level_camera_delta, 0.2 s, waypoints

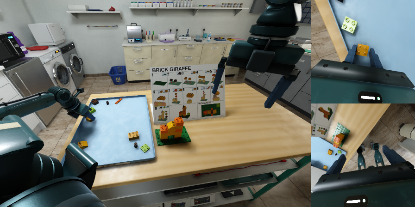R 218 167 265, 0 100 0, 84 0 -54, 110. L -364 456 492, 13 92 36, 93 1 -37, 38. Base. Camera 483, 0 59 81, 100 0 0

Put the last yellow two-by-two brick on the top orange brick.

R500500500 L500500500500500500462 B500500500
